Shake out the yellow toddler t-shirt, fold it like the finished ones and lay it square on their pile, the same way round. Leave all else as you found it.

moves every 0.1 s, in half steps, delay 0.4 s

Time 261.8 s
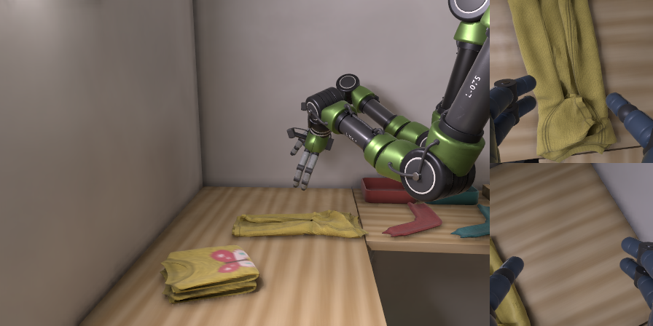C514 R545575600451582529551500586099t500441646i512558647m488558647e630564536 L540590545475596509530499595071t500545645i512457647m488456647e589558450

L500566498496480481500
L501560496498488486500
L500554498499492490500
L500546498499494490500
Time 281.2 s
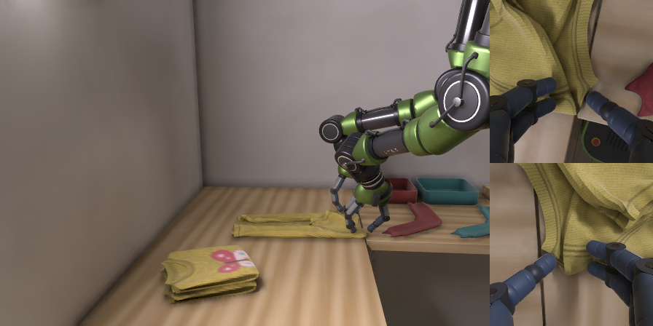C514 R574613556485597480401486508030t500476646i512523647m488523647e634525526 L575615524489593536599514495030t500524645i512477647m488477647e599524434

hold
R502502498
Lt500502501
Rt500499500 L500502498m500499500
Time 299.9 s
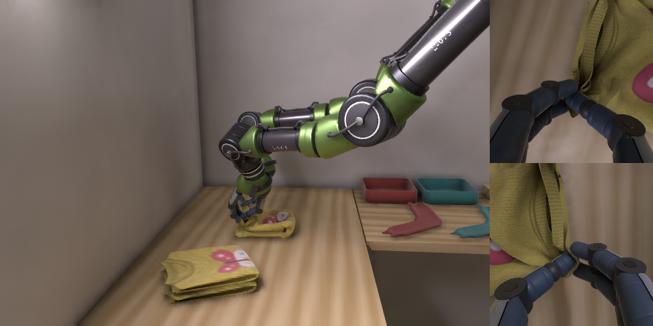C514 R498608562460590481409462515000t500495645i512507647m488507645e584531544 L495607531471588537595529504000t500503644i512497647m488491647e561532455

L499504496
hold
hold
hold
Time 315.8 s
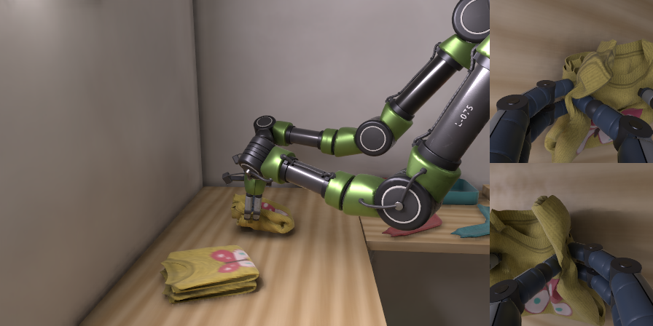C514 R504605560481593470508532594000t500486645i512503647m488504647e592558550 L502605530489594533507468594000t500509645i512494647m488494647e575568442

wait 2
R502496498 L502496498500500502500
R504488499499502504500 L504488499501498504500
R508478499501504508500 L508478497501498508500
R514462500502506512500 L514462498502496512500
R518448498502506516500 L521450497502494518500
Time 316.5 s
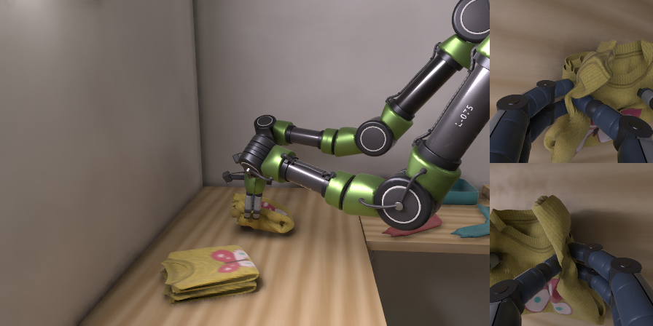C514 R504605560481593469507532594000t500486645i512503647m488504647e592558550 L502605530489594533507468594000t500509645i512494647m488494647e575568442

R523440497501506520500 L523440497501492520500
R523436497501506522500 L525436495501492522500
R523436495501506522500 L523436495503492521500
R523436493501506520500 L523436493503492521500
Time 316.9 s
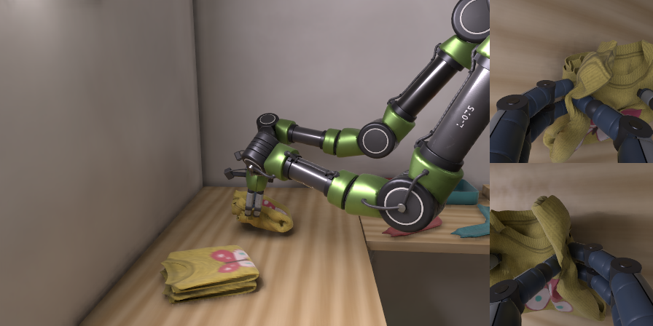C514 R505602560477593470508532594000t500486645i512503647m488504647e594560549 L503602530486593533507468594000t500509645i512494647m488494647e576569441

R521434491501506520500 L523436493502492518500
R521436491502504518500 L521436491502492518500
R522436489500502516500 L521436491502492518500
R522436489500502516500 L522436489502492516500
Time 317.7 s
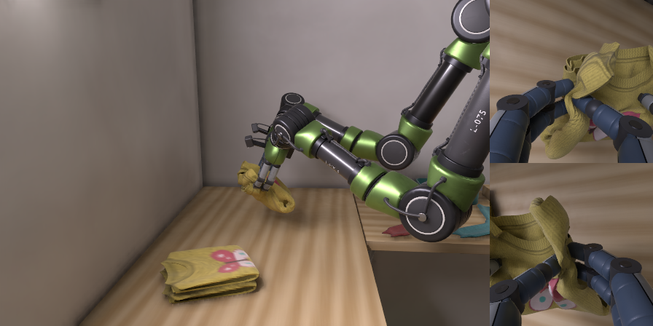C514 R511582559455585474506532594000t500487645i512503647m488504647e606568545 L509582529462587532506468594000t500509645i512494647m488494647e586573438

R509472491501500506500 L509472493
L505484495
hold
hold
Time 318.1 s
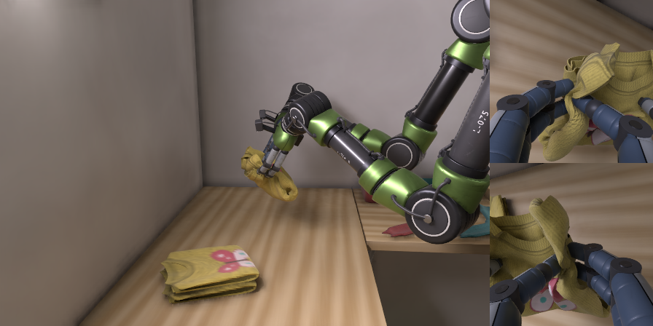C514 R514573557449582474505533594000t500487645i512503647m488504647e609569544 L512573527454583531505468595000t500509645i512494647m488494647e588574438

hold
R498498488 L500498488500498502500
R491498475500498500500 L495498475
R482500457500494498500 L488500456500496500500
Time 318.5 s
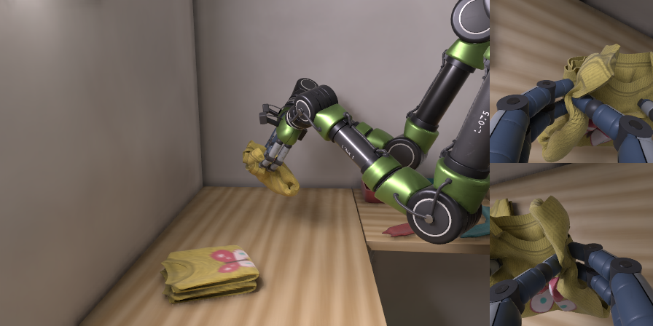C514 R515570556446581475504532595000t500487645i512503647m488504647e609569544 L513570526452582530504468595000t500509645i512494647m488494647e589574438

R473500442500492498500 L481500443500494498500
R467500433500492498500 L477502432500492498500
R465502429500492498500 L477502430500492498500
R465502429500492498500 L475502428500492498500
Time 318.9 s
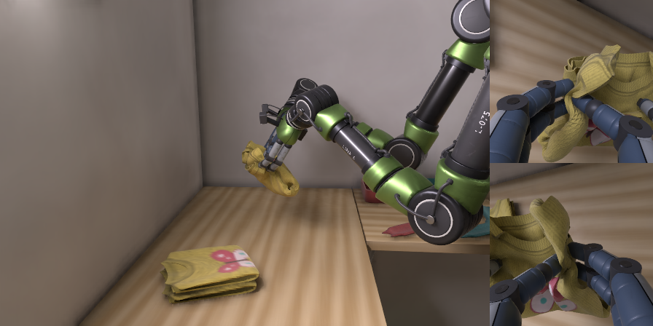C514 R514570554447581474504532595000t500487645i512503647m488504647e609570543 L512570525451582530504468595000t500509645i512494647m488494647e589574437

R467502429500490498500 L477504428500492498500
R465502429500490498500 L475504428500492498500
R465504429498490498500 L475504430500492498500
R465504429498490498500 L475504430500492498500
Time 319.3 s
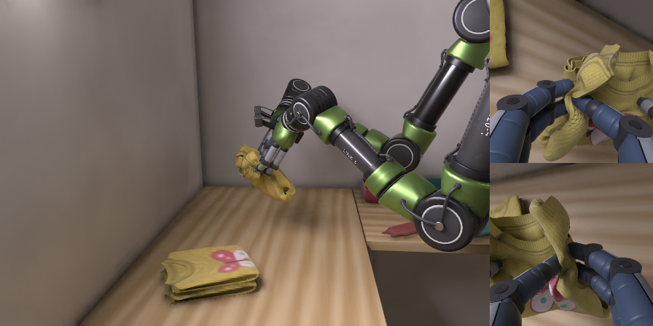C514 R508571543449582472499532595000t500487645i512503647m488504647e606569540 L508570513451583528499468595000t500509645i512494647m488494647e590575432

R465504429498492498500 L475504430500492500500
R465504429500492498500 L475504430498492500500
R465504431500492498500 L475504430498492500500
R465504431500490498500 L475506430498492498500
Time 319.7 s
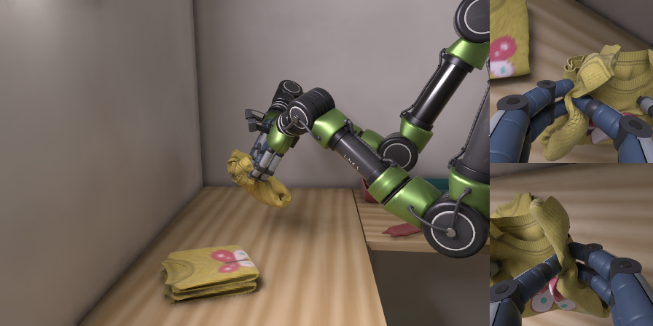C514 R503571533452582470495532595000t500487645i512503647m488504647e603568538 L505571504451583526495467594000t500509645i512494647m488494647e591576429

R465506431500490498500 L475506430500492498500
R463506430500490498500 L475506432500492498500
R463506432500490498500 L473506432500492498500
R463508432500490498500 L473508434500492498500
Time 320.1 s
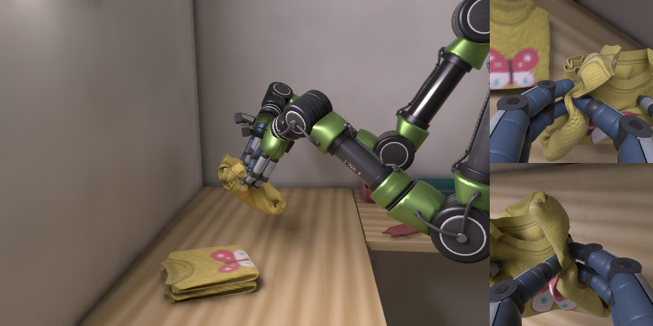C514 R497572522454583467492532594000t500487645i512503647m488504647e598566535 L500572493450583524491468594000t500509645i512494647m488494647e593577426

R463508432500490498500 L473508434500492498500
R463510430500492498500 L473510434500492498500
R463508432500492498500 L471510434500492498500
R465510433500492498500 L471512434500492500500
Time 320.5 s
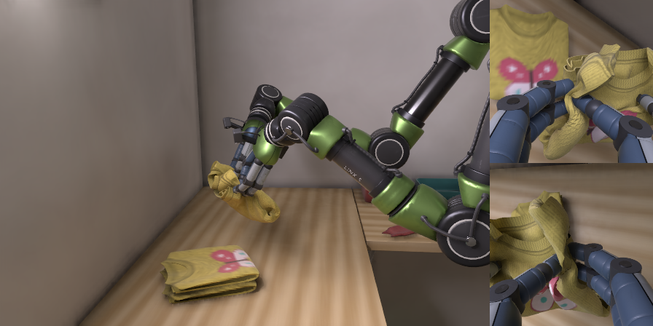C514 R491574512458584465487532594000t500487645i512503647m488504647e593564532 L496573482450584522487468594000t500509645i512494647m488494647e593577423

R463510432500490498500 L470512435500492500500
R462512434500490498500 L470512435500492498500
R462510436500490498500 L472510438500492498500
R467508445500492498500 L475508446500492498500
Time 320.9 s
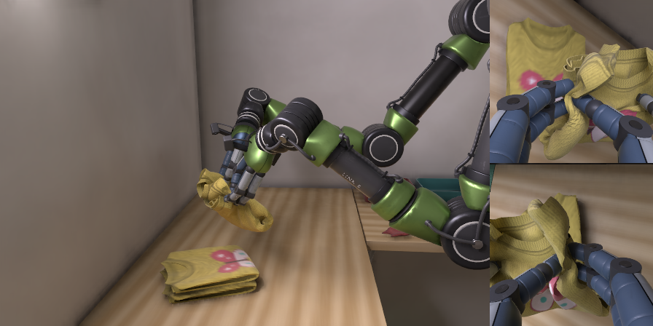C514 R485575501461584463483532593000t500487645i512503647m488504647e587560528 L491575472451585520483468593000t500509645i512494647m488494647e593577421

R476506456 L480508457
R488504472500496500500 L488504472
hold
hold
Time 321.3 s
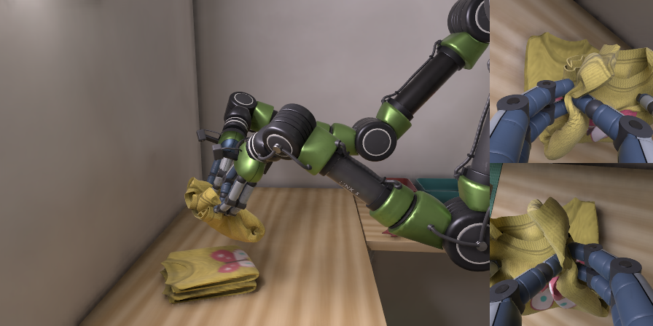C514 R479578490464585462478532592000t500487645i512503647m488504647e581555525 L486577461451585519479467592000t500509645i512494647m488494647e592577420

R502498498
hold
hold
hold
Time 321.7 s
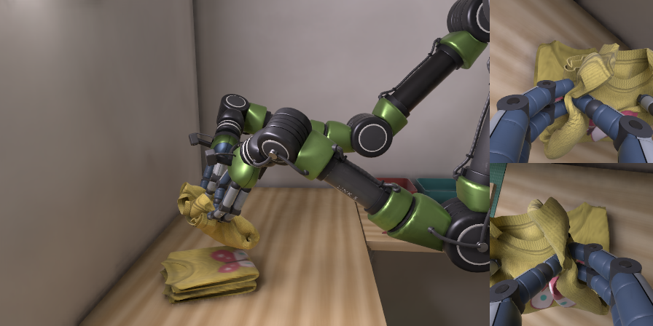C514 R477578486465585461477532592000t500487645i512503647m488504647e577552522 L484578457451585518477467592000t500509645i512494647m488494647e591577419

hold
R501498504 L503498504
hold
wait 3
R504500501
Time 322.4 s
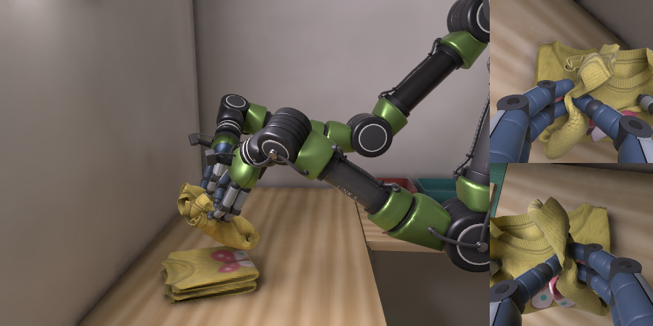C514 R476578486465585461476532592000t500487645i512503647m488504647e577552522 L484578457451585518477467592000t500509645i512494647m488494647e591577419

R504508501e498510500 L502508500e498512502
R504526501e498526500 L502524500e498528502
R502544500e498542500 L502544500e498544500
R502556500e498550500 L502556500e500554500
R502556500e498554500 L502558500e500556500
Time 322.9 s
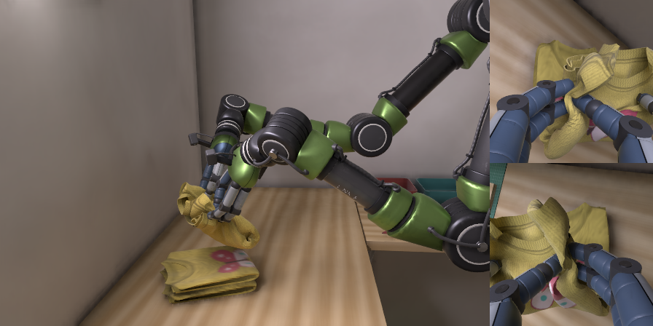C514 R476578486465585461476532592000t500487645i512503647m488504647e577552522 L484578457451585518477467592000t500509645i512494647m488494647e591577419

R502546500e496550501 L504548501e496552501
R504528501
hold
L502502500
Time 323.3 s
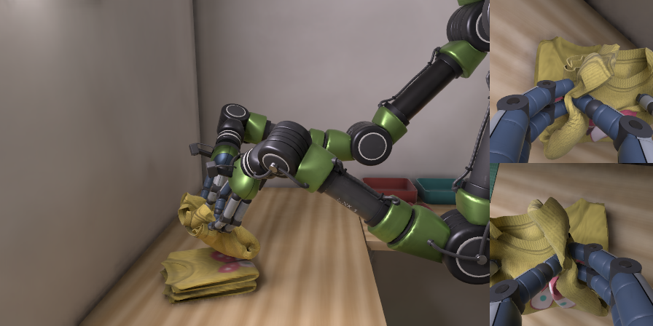C514 R476587486465585461477532592000t500487645i512503647m488504647e577560522 L484586457451585518477468592000t500509645i512494647m488494647e592584419

L502500500
R502500500
hold
hold
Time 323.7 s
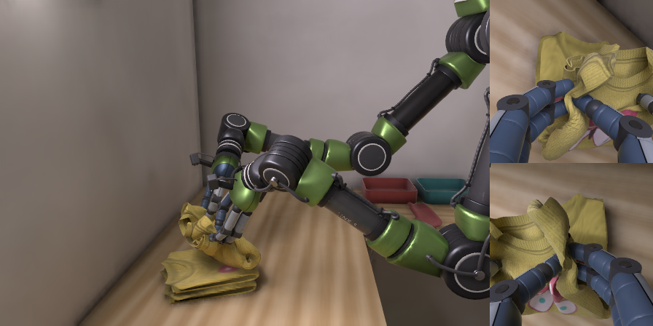C514 R476590486465585461476532592000t500487645i512503647m488504646e577564522 L484590457450585518477467592000t500509645i512494647m488494647e591589419

R498502500 L498500500
R496504499498500500500 L494504499502500500500
R490508501 L488508496504500499500
R486512500496500499500 L484514496504500497500
R482516500496500499500 L482516496506502497500
R482518500494500499500 L482518496506502497500
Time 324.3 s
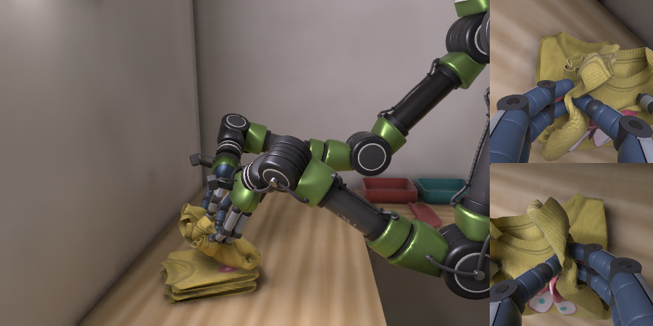C514 R476591486465585461477532592000t500487645i512503647m488504646e577564522 L484590457451585518477467592000t500509645i512494647m488494647e591589419

R482518500 L482518496506502497500
R484518498494500499500 L484518496
R484518498 L484518496506502497500
R486520498494500499500 L484520496506502497500
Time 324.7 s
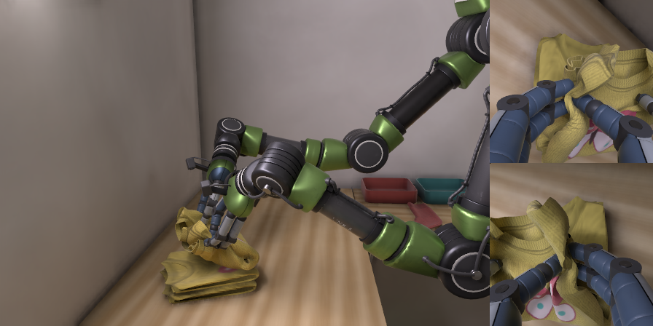C514 R473593486466584459477535591000t500487645i512503647m488504646e574562523 L481593457452585521477465591000t500509645i512494647m488494647e589588419

R484520498494502499500 L485520494506502497500
R484520498494502501500 L485522494506502497500
R486522498494502501500 L487522494506502497500
R488522498494500501500 L486522496506502497500
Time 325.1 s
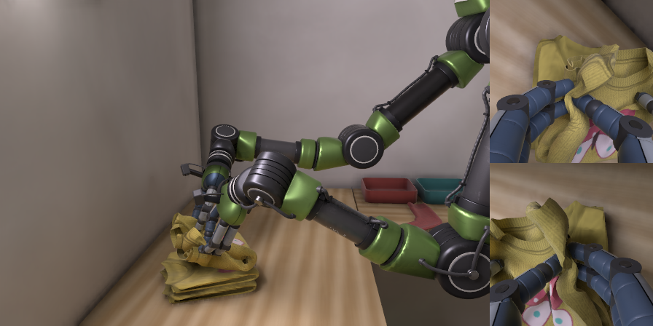C514 R470597485466584457477537590000t500487645i512503647m488504646e572559523 L478596456454585524477463590000t500509645i512494647m488494647e587588418

R490522501494500501500 L488522496506502497500
R492524499494500501500 L491522495506502497500
R492524501494500499500 L493524495508502497500
R494524501494500499500 L495524495508502497500
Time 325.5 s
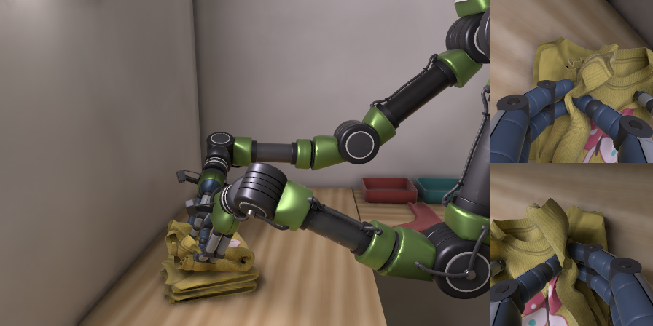C514 R468600485466582454478540589000t500487645i512503647m488504646e570557523 L476599455456585527478460589000t500509645i512494647m488494647e586588418

R496522501494500499500 L496522497508502497500
R500518500 L496518497
hold
L500506500
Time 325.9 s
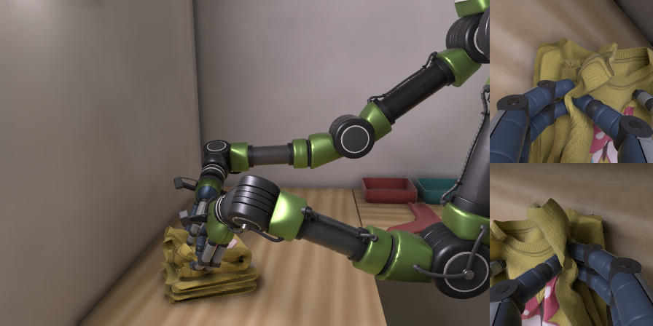C514 R466604485466581451478543587000t500487645i512503647m488504646e566552524 L474604454458585532478457587000t500509645i512494647m488494647e585587417

L502502502500500498500
hold
hold
hold
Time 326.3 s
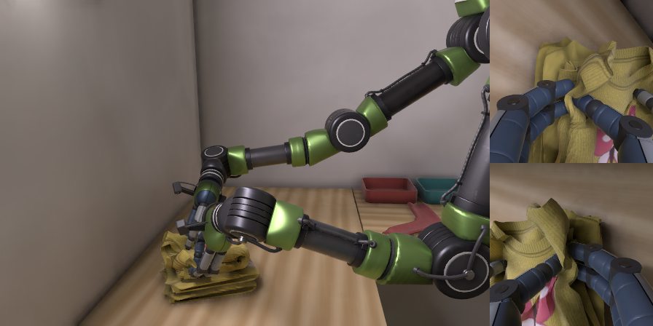C514 R465606485466580450478545586000t500487645i512503647m488504646e564549524 L473606454459585534478455586000t500509645i512494647m488494647e584587417

L502500500
R504504501t500529484i500478487m500479489 Lt500472483i500522488m500522488
R504504503504500501500t500519491i500489493m500490494 L503500496496500499500t500483490i500512493m500512493
R503502504508500501500t500504498i500505498m500505499 L503498494492500499500t500500498i500497498m500497498
R503500504512500502500t500496500i500512500m500512501 L505498493488500498500t500508500i500490500m500490500
R503500506514500502500t500495501i500512500m500513501 L505496491486500496500t500510501i500489500m500489500
R503496506514500504500t500494501i500511500m500513502 L505496491486500496500t500509501i500490501m500489501
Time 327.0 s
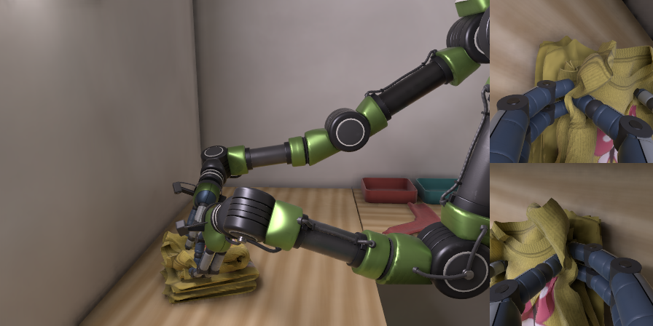C514 R465606485466580450478545586000t500487645i512503647m488504646e564549525 L473606454459585534478455586000t500509645i512494647m488494647e584587417

R503498508512500504500i500505500m500512502 L505496491488500496500t500506501i500496501m500494501
R503500508t500497500i500501500m500510502 L505498491t500502500
R501502510i500498500m500509502 L505498491t500499500i500501500
R500502512 L504500488498500500500t500498500m500501500
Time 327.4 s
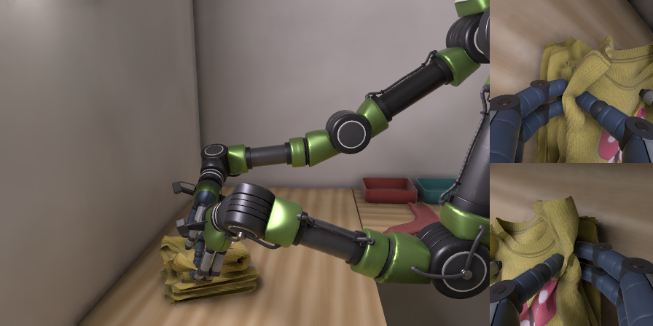C514 R465606486466582454477540589013t500483646i512515647m488511645e565551524 L474606453461587529477460589014t500516645i512485646m488486646e583587417

R500502516502502500500t500501500i500499500 L504500488498500500500t500497500
R500504518 L504500486
R499504520504500501500t500502499m500506502 L506500485498500500500m500501500
R499504520t500503499 L506500485
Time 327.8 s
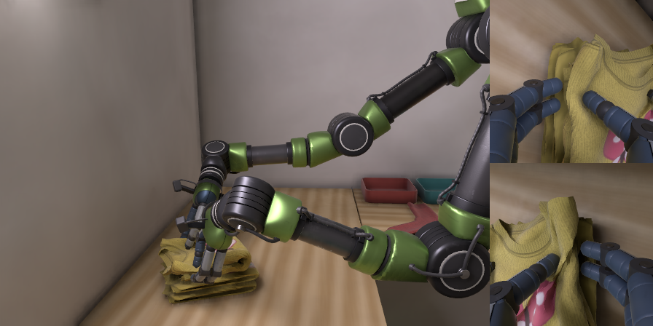C514 R465606487464583457476536590020t500480646i512518647m488517646e566552524 L474606451462589525477464590021t500520646i512483647m488482647e583587417

R497500520m500497500 L506502485498500500500
R497500520m500494499 L506502483
R497500522t500503500 L507502481498500500500
R497500524502500500500 L505502480
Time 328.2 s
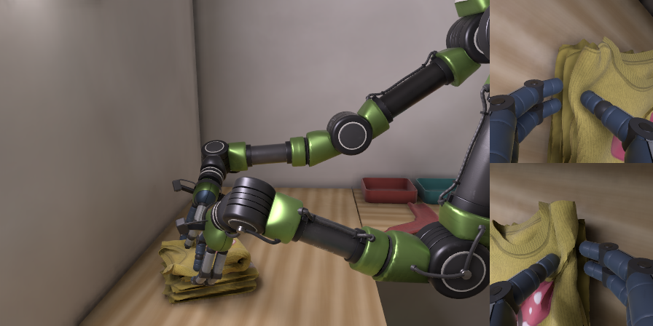C514 R464607489464584458477535591022t500480646i512517647m488521647e566551525 L475606449462589525477465591018t500518646i512483647m488483647e583587417

R497502524 L505502480498500500500
R497502524t500506499 L505502478t500496499
R495500524t500507498 L507500479498500500500t500494498
R497500526504502501500t500509497 L507500477t500492497
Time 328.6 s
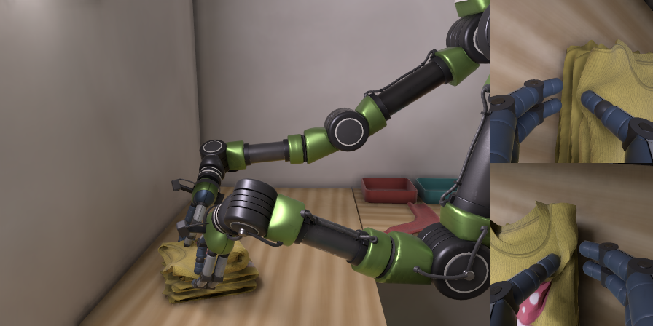C514 R463607492464584459476534591020t500480646i512517647m488518647e564548526 L475606446462589524477466591019t500519646i512483647m488483647e584587416

R499498526t500509497 L507498477496500499500t500492497
R501492520504500503500t500503499 L509492481496500501500t500499500
R503484521503500504500t500498500 L508484483494500503500t500502501
R505472521503500504500t500496501 L510470483494498503500
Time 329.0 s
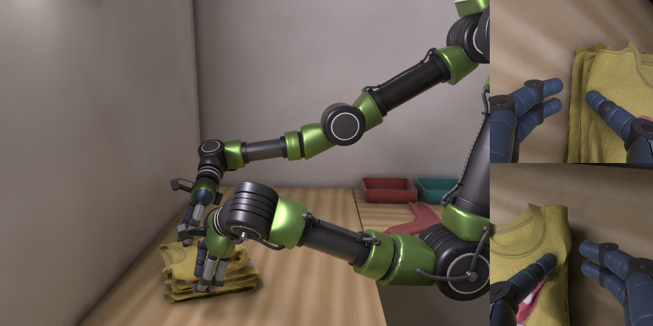C514 R462608496464584460477534591018t500481646i512517647m488517647e561544528 L476607443462590523477467591019t500520646i512483647m488483647e584587416

R506464519503502504500 L510464485494498503500
R504462517504502503500 L510462487
R505468511 L507468491496498501500
R505478507502500502500
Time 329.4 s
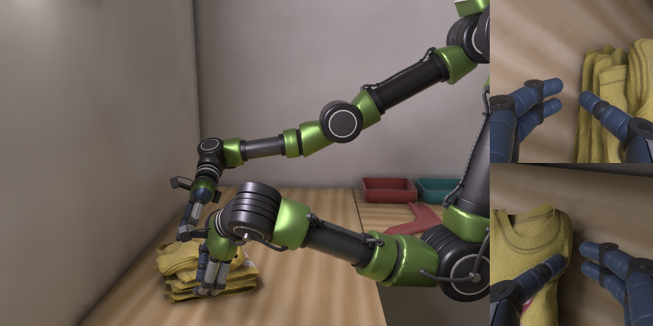C514 R461607499463585461476532592014t500486644i512517647m488517647e562544529 L477606440462590522477468592016t500516645i512483647m488483647e585587415

hold
hold
hold
L504498501
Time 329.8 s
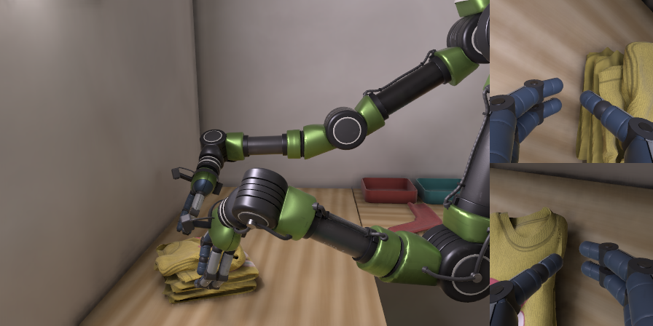C514 R461601502462585463477530593017t500483645i512517647m488517647e565549529 L478601437461590518476471593017t500517645i512483647m488483647e585587415

hold
R504492499t500493500i500507500m500507500 L504494501500500502500t500507500i500494500m500494500
R506480497502500500500t500484500i500515500m500515500 L505480505497500504500t500515500i500485500m500485500
R511462493504500503500t500477500i500523500m500523500 L507462511495500505500t500523500i500477500m500477500
R516442488508500503500t500474500i500527500m500527500 L510442519491498509500t500526500i500473500m500473500
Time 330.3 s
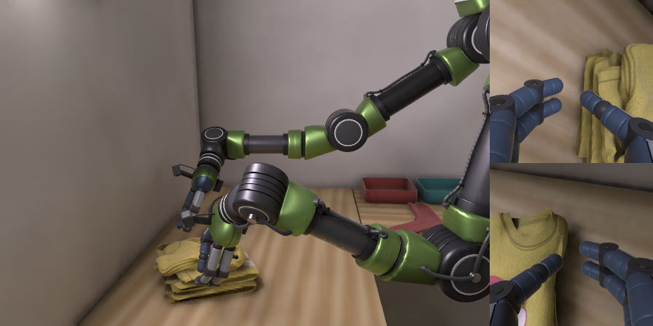C514 R462601502461585463476529593017t500482645i512517647m488517647e565550529 L478600437460590518476471593017t500517645i512483647m488483647e585587415

R520426485509500505500t500477500i500524500m500524500 L511424526488498511500t500524500i500476500m500476500
R523414481509500505500 L512416528486496512500
R525410481509502505500 L514412528486496512500
R525410481509502505500 L514410528486496512500
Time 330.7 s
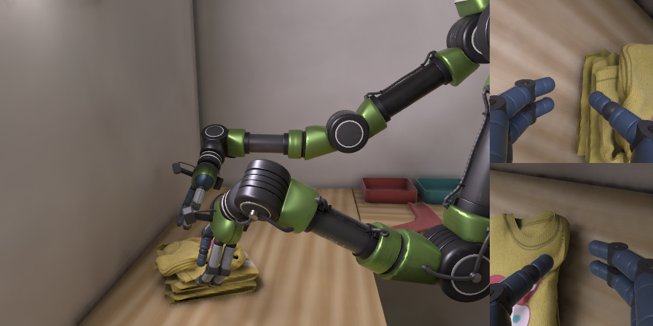C514 R462598501461585464476528593043t500469646i512529647m488529647e566551529 L479598438459590517476472593042t500530646i512471647m488471647e585587415

R524416483509500505500 L515416526486496512500
R520428485507500505500t500499500 L511426522488496511500
R515444490 L510446517491498507500
R509466493504500503500 L507466511
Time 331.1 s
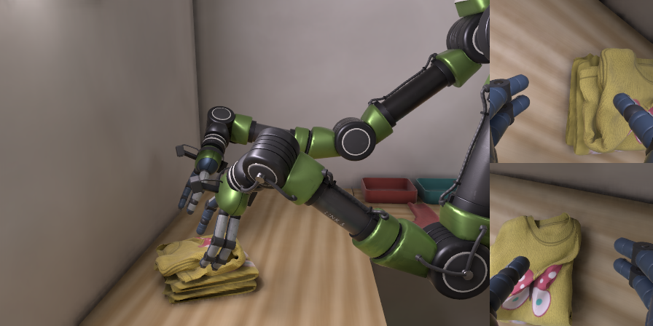C514 R465586499458585469476523594087t500447646i512552647m488552647e569556527 L480586441454588510476477594087t500553646i512449647m488449647e583587417

R506482497
hold
hold
hold
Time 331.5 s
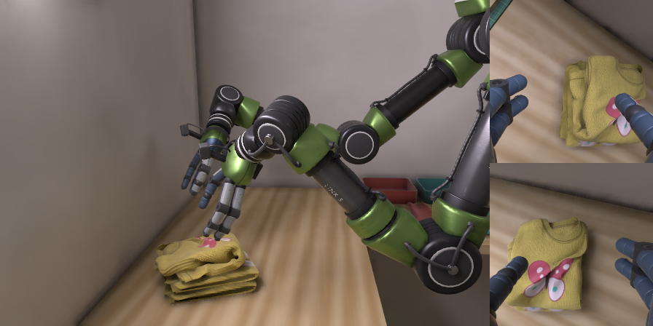C514 R468575496456585472476518595089t500446646i512552647m488553647e570557525 L481574445449586503476482595089t500554646i512448647m488448647e579586419

R504500515496500497500 L495506509497498496500t500498500i500502500m500501500
R508502531492500497500 L488516517493494491500t500490500i500510500m500510500
R511504554489500494500 L476530529490492483500t500489500i500511500m500511500
R515506571485500494500 L466542540487488476500t500489500i500511500m500511500
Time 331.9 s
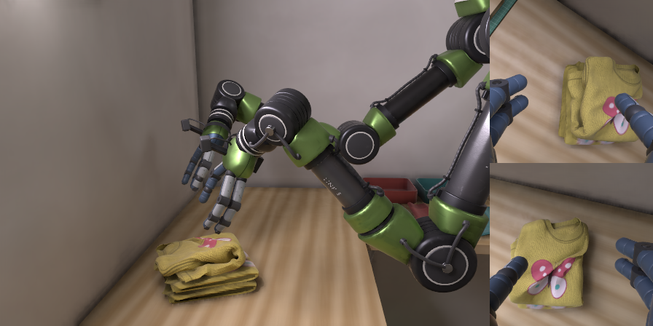C514 R468573496456586473476517595089t500446646i512552647m488553647e570557524 L481572445448585502476483595089t500554646i512448647m488448647e578586420

R516508577483498492500 L459546547486486472500t500489500i500512500m500511500
R516510575481498491500 L457548551484486470500t500488500i500512500m500512500
R514508564481498491500 L455544552486486470500t500488500i500512500m500512500
R511508554483500494500 L455542552486486472500t500488500i500512500m500513500
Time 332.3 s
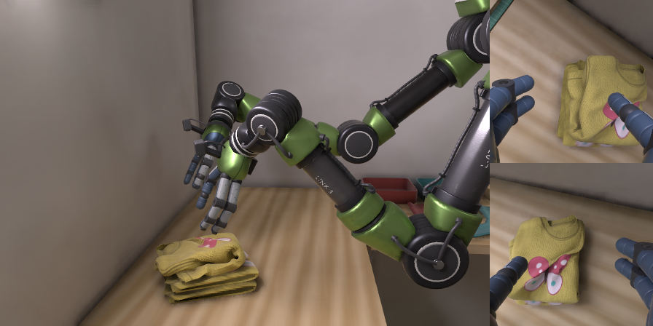C514 R469573501457585470476521595089t500446646i512552647m488553647e570557527 L479575448453588498472487595072t500545646i512456647m488456647e576585421

R508508545487500494500 L454540554488486472500t500491500
R509510542488500496500 L454538554489486474500t500491497i500507498m500507498
R507510535490500497500 L452536556491486475500t500496500i500503500m500504500
R506510533490500499500 L452534558493486477500t500493498i500505499m500506499
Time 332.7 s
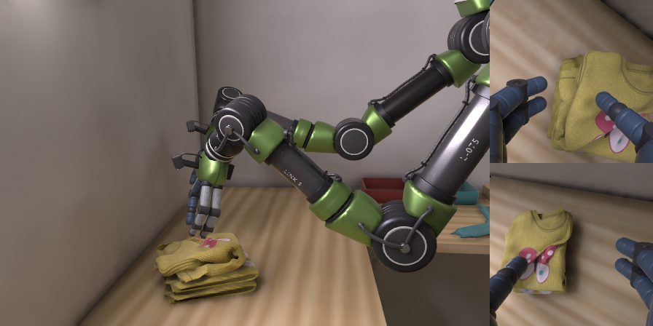C514 R471575513462583460476533591089t500446646i512552647m488553647e571556535 L471584456471595487463502593043t500530646i512471647m488471647e564578428

R504512527490500499500 L452532558493486477500t500484495i500513497m500513497
R503510523490500499500 L452530558493486477500t500498500i500502500m500502500
R502510514492500497500 L459524551494488481500t500491497i500508498m500508498
R501506508 L468518540496492485500t500508504i500495502m500495502
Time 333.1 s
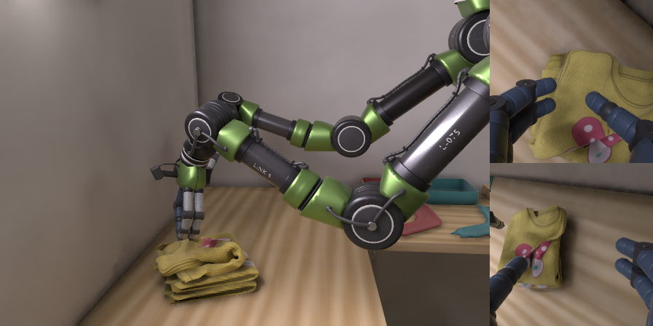C514 R472576518463582456477538590089t500446646i512552647m488553647e571555538 L465590464485597480457512590029t500523645i512477646m488477646e556573433

R502504502 L480510526
R504500501498500500500 L492504513501498496500t500508503
hold
hold
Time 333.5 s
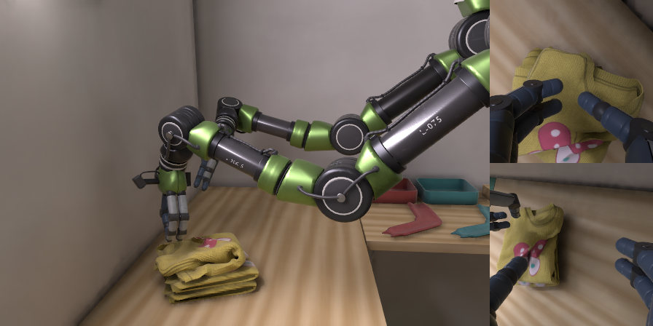C514 R472578521464580452478543588089t500446646i512552647m488553647e571555541 L457595473499597476453521586012t500514643i512484645m488485645e545562440

Lm500499500
hold
hold
hold
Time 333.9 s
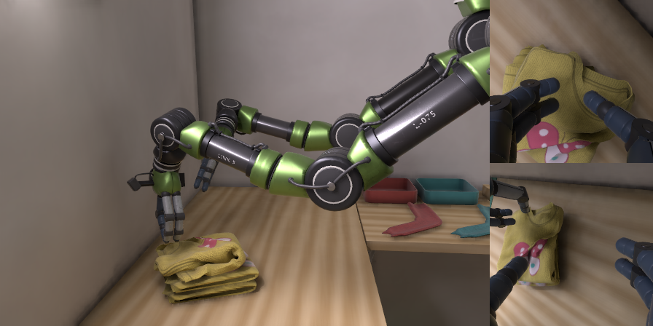C514 R472579522465580451478544587089t500446646i512552647m488553647e571554541 L455596475502597476452522585025t500522646i512480647m488480647e541558443

L502498498
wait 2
L500502498
L502508498
L502516498
L502524498
L502528500
L502530500
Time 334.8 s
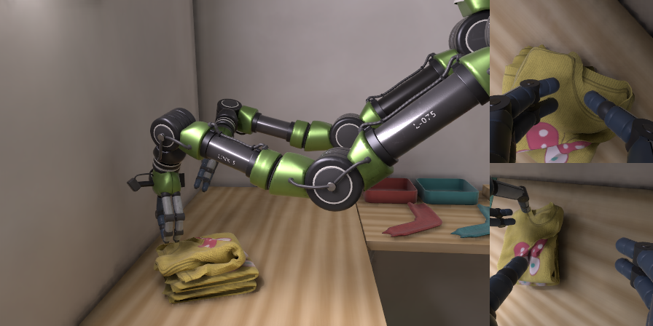C514 R472579522465580451478544587089t500446646i512552647m488553647e571554541 L455596475502597476452522585025t500522646i512480647m488480647e541558442

L502530500
L502528498
L502524498
L502518498
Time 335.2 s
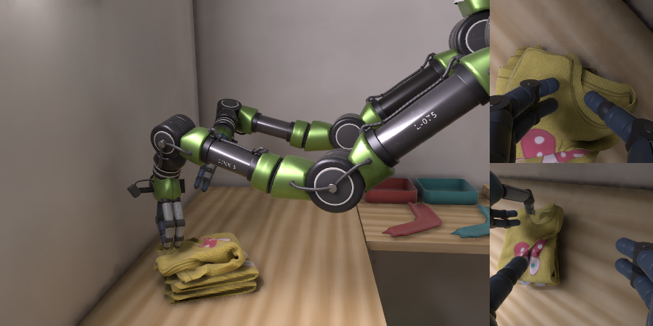C514 R472579522465580451478544587089t500446646i512552647m488553647e571554541 L455600475502597476452522585025t500522646i512480647m488480647e542559442

L502512500
hold
hold
hold
